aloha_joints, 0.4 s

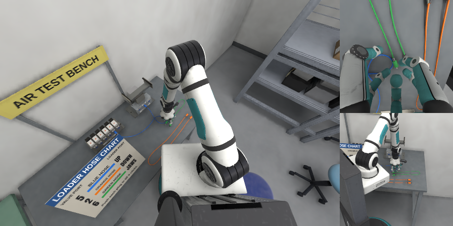R joints -25 50 116 1 14 -144, 450 186 897, 0 0 -100, -98 21 0, 54, tips 0 -60 146, 21 -7 147, 14 19 146, 12 -17 93, -22 -7 147. Torso joints 869. Base. Camera 8 186 1797, 48 -2 -88, -4 -100 0
[-0.440, 0.872, 2.030, 0.023, 0.236, -2.513, 0.34, 0.000, -0.060, 0.146, 0.021, -0.007, 0.147, 0.014, 0.019, 0.146, 0.012, -0.017, 0.093, -0.022, -0.007, 0.147, 0.869, 0.000, 0.000, 0.000]

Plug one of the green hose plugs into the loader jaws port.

[-0.434, 0.939, 1.964, 0.002, 0.239, -2.759, 0.34, 0.000, -0.060, 0.146, 0.022, -0.007, 0.147, 0.014, 0.019, 0.147, 0.012, -0.017, 0.094, -0.022, -0.007, 0.147, 0.869, 0.000, 0.000, 0.000]
